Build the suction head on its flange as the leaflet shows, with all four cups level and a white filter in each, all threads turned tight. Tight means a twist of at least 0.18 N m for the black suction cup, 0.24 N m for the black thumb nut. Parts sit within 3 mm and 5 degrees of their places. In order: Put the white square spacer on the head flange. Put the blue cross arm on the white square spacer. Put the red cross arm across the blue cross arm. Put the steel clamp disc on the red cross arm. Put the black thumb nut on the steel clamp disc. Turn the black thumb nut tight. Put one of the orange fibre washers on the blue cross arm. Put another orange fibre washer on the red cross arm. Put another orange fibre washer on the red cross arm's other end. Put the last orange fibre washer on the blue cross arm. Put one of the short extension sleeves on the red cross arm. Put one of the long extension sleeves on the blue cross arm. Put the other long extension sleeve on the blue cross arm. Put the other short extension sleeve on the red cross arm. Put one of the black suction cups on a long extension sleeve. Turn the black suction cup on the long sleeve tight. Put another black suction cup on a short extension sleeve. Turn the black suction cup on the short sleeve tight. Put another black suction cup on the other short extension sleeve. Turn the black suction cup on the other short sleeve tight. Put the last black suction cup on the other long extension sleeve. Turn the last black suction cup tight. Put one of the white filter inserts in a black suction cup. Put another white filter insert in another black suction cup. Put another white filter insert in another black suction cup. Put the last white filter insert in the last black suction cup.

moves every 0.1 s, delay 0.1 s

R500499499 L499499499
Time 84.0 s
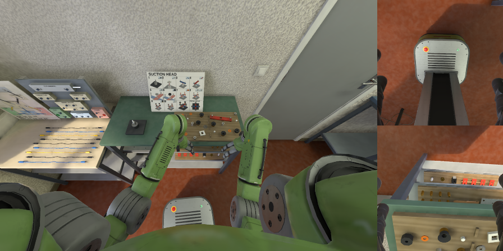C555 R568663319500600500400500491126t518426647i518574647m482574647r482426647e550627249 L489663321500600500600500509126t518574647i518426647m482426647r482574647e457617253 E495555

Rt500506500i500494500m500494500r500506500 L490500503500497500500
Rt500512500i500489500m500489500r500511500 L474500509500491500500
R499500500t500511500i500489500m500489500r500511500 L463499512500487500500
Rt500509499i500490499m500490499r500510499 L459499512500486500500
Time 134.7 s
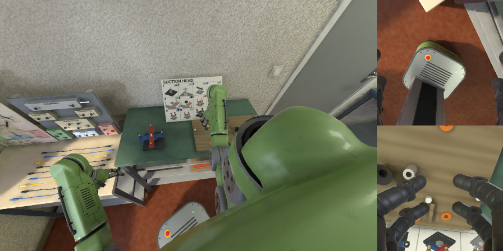C552 R537659376499600499404499470029t519477647i518522647m482522647r482478647e535619302 L405666287500600500544500590126t518574647i518426647m482426647r482574647e447621224 E465552

R549510508501499499500
R538511506501499499500
R525511504
R512507501
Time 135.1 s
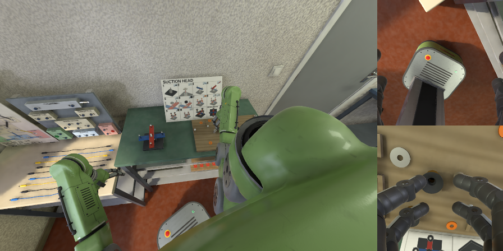C552 R555663379499600499405499469029t519477647i518522647m482522647r482478647e542620306 L405666287500600500544500590126t518574647i518426647m482426647r482574647e447621224 E465552

hold
hold
hold
hold
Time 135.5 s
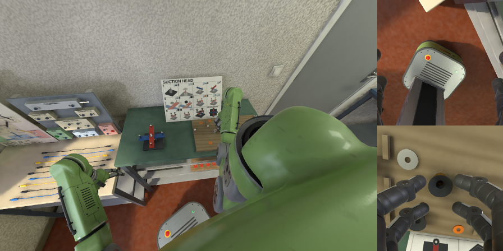C552 R557665379500600500405500469029t519477647i518522647m482522647r482478647e543621306 L405666287500600500544500590126t518574647i518426647m482426647r482574647e447621224 E465552

hold
R499499499
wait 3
R499505500
R500512500
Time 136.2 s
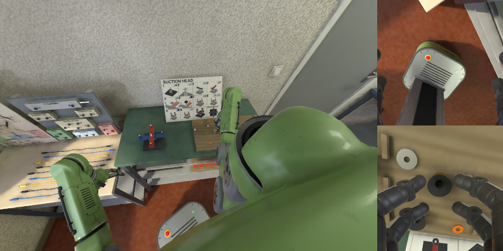C552 R557665379500600500405500469029t519477647i518522647m482522647r482478647e543621306 L405666287500600500544500590126t518574647i518426647m482426647r482574647e447621224 E465552

R500515500
R500512499
R500509499
R500506499
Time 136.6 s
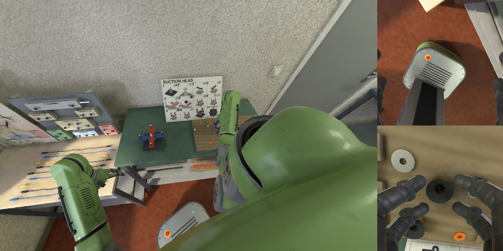C552 R557670380500600500405500469029t519477647i518522647m482522647r482478647e542624306 L405666287500600500544500590126t518574647i518426647m482426647r482574647e447621224 E465552

hold
hold
hold
Rt500506500i500495500m500495500r500505500
hold
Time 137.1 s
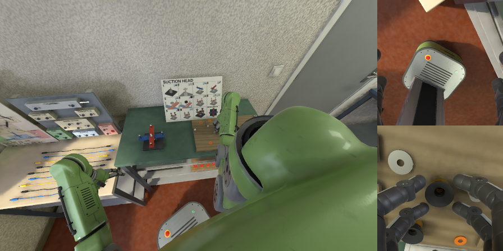C552 R557672380500600500405500469029t519477647i518522647m482522647r482478647e542625306 L405666287500600500544500590126t518574647i518426647m482426647r482574647e447621224 E465552

Rt500506500i500495500m500495500r500505500
Rt500506500i500495500m500495500r500505500
Rt500506500i500495500m500495500r500505500
Rt500501500i500495500m500495500r500505500
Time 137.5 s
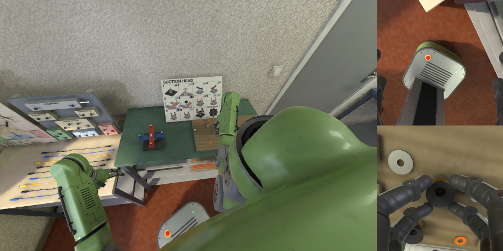C552 R557672380500600500405500469016t519485647i518517647m482517647r482484647e542625306 L405666287500600500544500590126t518574647i518426647m482426647r482574647e447621224 E465552

Rt500503499i500496499m500496499r500503499
Rt500507497i500491497m500492497r500508497
hold
Ri500492497m500493497r500507497
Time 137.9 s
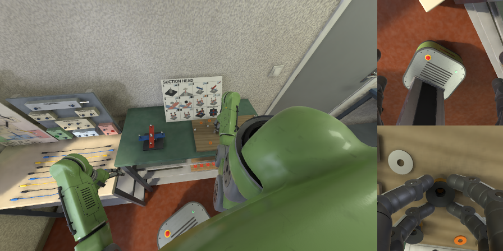C552 R557672380500600500405500469013t519486647i518515647m482515647r482485647e542625306 L405666287500600500544500590126t518574647i518426647m482426647r482574647e447621224 E465552

Rt500505498
hold
hold
R500490498
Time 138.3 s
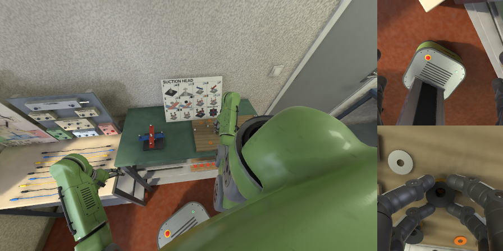C552 R557672380500600500405500469012t519487647i518515647m482514647r482486646e542625306 L405666287500600500544500590126t518574647i518426647m482426647r482574647e447621224 E465552

R499480498
R495473498
R489473496
R478480494
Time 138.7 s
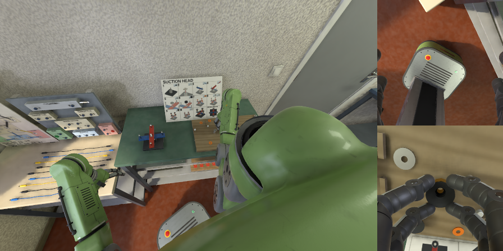C552 R556665380500600500405500469012t519487647i518515647m482514646r482486646e542622306 L405666287500600500544500590126t518574647i518426647m482426647r482574647e447621224 E465552

R466490491t499506497i500491496m500492497r500508497
R456500489t499507497i500490495m500491496r500509496
R452507488t499505498i500493497m500494498r500507498
R455513489
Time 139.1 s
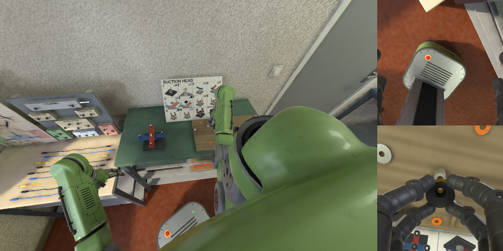C552 R544661377501600500405501469011t519487646i518514646m482514646r482486646e538621303 L405666287500600500544500590126t518574647i518426647m482426647r482574647e447621224 E465552

R463518490
R477519494t500506498i500491497m500492497r500508497
R490518497t500505498i500493497m500493497r500507497
R498511498
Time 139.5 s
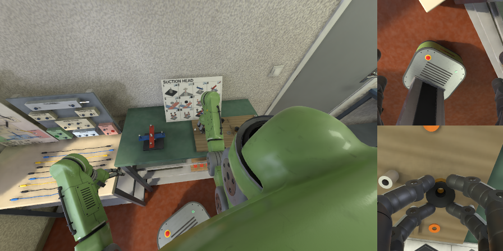C552 R529668373501600500405501469012t518487647i518515646m482514647r482486647e534626300 L405666287500600500544500590126t518574647i518426647m482426647r482574647e447621224 E465552

Ri500493498
Rm500494498
R500499499
hold
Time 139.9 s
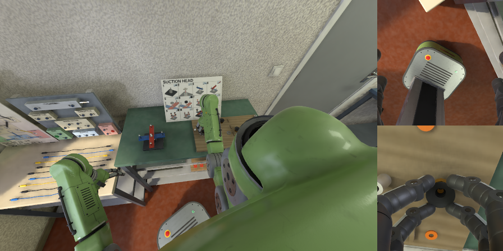C552 R528671373500600500405500469012t519487646i518515646m482514646r482486646e533628299 L405666287500600500544500590126t518574647i518426647m482426647r482574647e447621224 E465552

R500502499
R500504499t500504499i500494498m500495498r500505498
Rt500501499i500498499m500498499r500502499
R500500500t500499500i500501500m500501500r500499500
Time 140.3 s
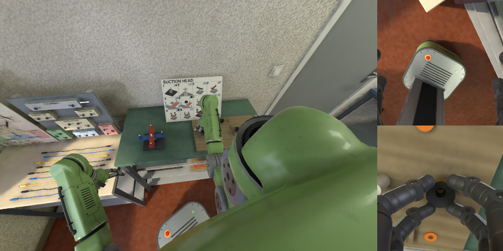C552 R528672373500600500405500469012t519487647i518515646m482514646r482486646e533628299 L405666287500600500544500590126t518574647i518426647m482426647r482574647e447621224 E465552

Rt500499500i500501500m500501500r500499500
Rt500498500i500502500m500502500r500498500
Rt500497500i500503500m500502500r500498500
Rt500494500i500506500m500506500r500494500
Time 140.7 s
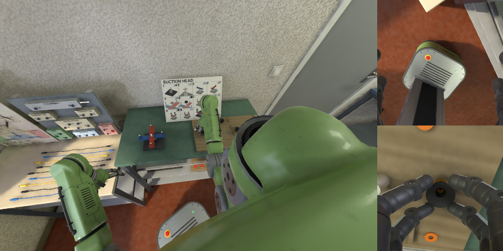C552 R528672373500600500405500469016t519485647i518517647m482516646r482484646e533628299 L405666287500600500544500590126t518574647i518426647m482426647r482574647e447621224 E465552

Ri500504500r500495500
Ri500502500m500503500r500497500
hold
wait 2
R501492499
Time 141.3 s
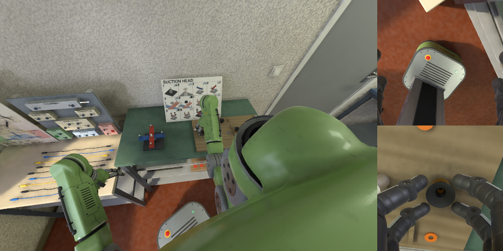C552 R528672373500600500405500469026t519479647i518521647m482521647r482479646e533629299 L405666287500600500544500590126t518574647i518426647m482426647r482574647e447621224 E465552

R502486499
R504482499
R508483499
R514488499
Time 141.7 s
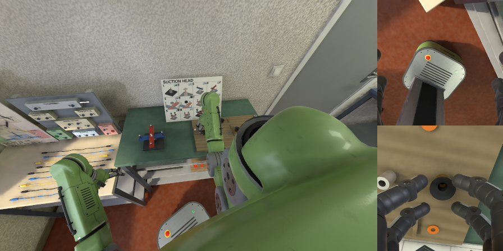C552 R529667373500600500405500468026t519479647i518521647m482521647r482479646e534626299 L405666287500600500544500590126t518574647i518426647m482426647r482574647e447621224 E465552

R519495500
R520499500
R517500500
R510500499
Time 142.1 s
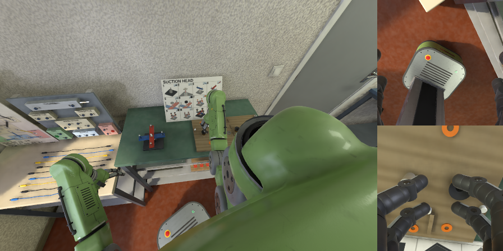C552 R536665374500600500405500469026t519479647i518521647m482521647r482479646e535624300 L405666287500600500544500590126t518574647i518426647m482426647r482574647e447621224 E465552

hold
hold
hold
Rt500497501i500502501m500503501r500497501
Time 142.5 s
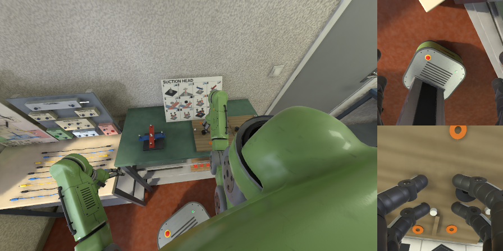C552 R538665374500600500405500469026t519479647i518521647m482521647r482479646e536624300 L405666287500600500544500590126t518574647i518426647m482426647r482574647e447621224 E465552

Rt500484504i500515504m500515504r500484504
Rt500466504i500534504m500534504r500466504
Rt500458500i500544500m500544500r500456500
Rt500464496i500537496m500537496r500463496
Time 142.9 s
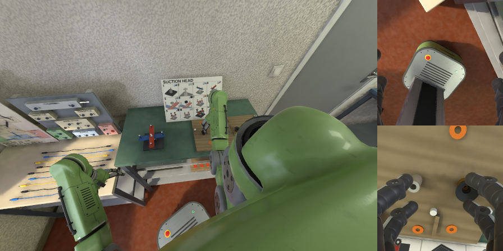C552 R538665374500600500405500469075t519454651i518545652m482544651r482456651e536624300 L405666287500600500544500590126t518574647i518426647m482426647r482574647e447621224 E465552

hold
Ri500509497m500509497
hold
hold
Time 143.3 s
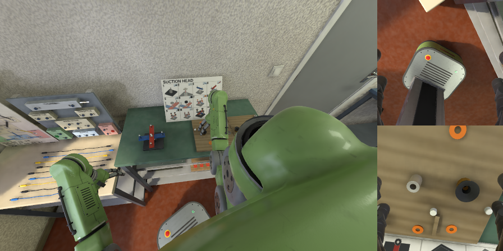C552 R538665374500600500405500469126t519426647i518573647m482573647r482427647e536624300 L405666287500600500544500590126t518574647i518426647m482426647r482574647e447621224 E465552

R507498500500492500500t499510500i500495500m500495500r500505500
R515496501500483500500t499512500i500489500m500489500r500511500
R526495501500472500500t500510500i500489500m500489500r500511500
R533496501500464500500t500507499i500490499m500490499r500510499
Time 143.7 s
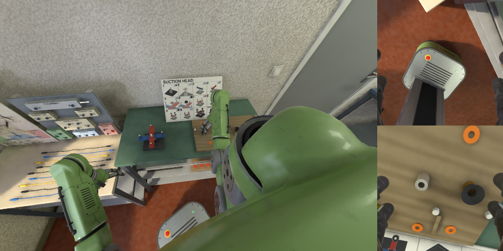C552 R542664374500600500411500454113t518436647i518565647m482565647r482435647e537623300 L405666287500600500544500590126t518574647i518426647m482426647r482574647e447621224 E465552

R538496502500458500500t500506499i500490499m500489499r500511499
R539496502501457500500i500489500m500489500r500511500
R538497502501458500500t500506500i500488500m500488500r500512500
R533500501500463499500t500507500i500488497m500487496r500513496
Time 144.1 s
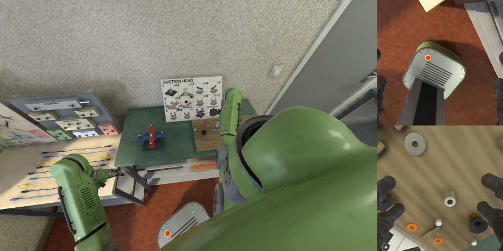C552 R557663376500600500452500412093t518444646i518552647m482552647r482448647e541619302 L405666287500600500544500590126t518574647i518426647m482426647r482574647e447621224 E465552

R524505501500473499500t500508500i500488493m500488492r500512492
R514508500501483500500t500508500i500487487m500488486r500512486
R506506499501492500500t500508497i500488487m500489488r500511488
Rt500509493i500490491m500489492r500511492
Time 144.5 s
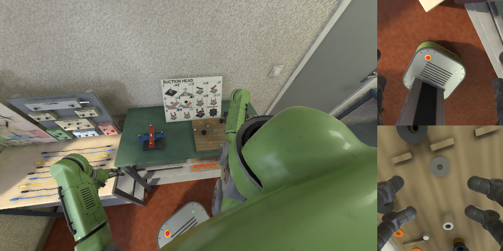C552 R566665376499600500486500401065t518454646i518535637m482534636r482466635e545617303 L405666287500600500544500590126t518574647i518426647m482426647r482574647e447621224 E465552

Rt500509489i500497496m500497497r500503497
Rt500512487i500497499m500497499r500503499
Rt500511491i500497500m500498500r500502500
Rt500508495m500497500
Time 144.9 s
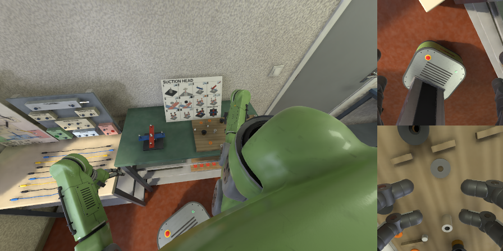C552 R566666376500600500486500401044t518468633i518528631m482528631r482472630e545617303 L405666287500600500544500590126t518574647i518426647m482426647r482574647e447621224 E465552

Rt500497504i500497499m500497499r500503499
Rt500497503i500494498m500493498r500507498
Rt500500499i500499500m500500501r500501500
Ri500501501m500502501r500498501
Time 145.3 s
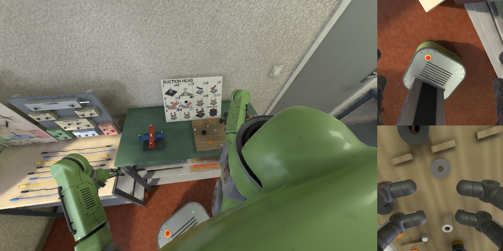C552 R566666376500600500486500401038t518469634i518523629m482523629r482477629e545617303 L405666287500600500544500590126t518574647i518426647m482426647r482574647e447621224 E465552

Rm500503501
Rt500503499
Ri500501500
hold
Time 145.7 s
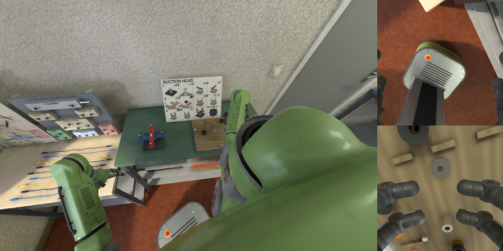C552 R566666376500600500486500401036t518473631i518525631m482525631r482475631e545617303 L405666287500600500544500590126t518574647i518426647m482426647r482574647e447621224 E465552

Rt500501500
R500500499
R500505498
R500512498
R500515498
